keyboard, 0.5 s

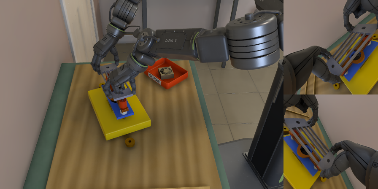R -139 596 821, -1 100 -1, -81 -2 -59, 60, tips 13 0 104, 20 75 105, 6 71 105, -8 36 47, -18 35 43. L -82 595 682, -1 100 0, 99 1 14, 60, tips 12 0 104, 19 -75 105, 5 -71 105, -9 -36 47, -18 -35 42. Base. Camera 757, -2 66 75, 100 3 0

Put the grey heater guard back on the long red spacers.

R> a1 f7 x15 L> f8 w1 x15
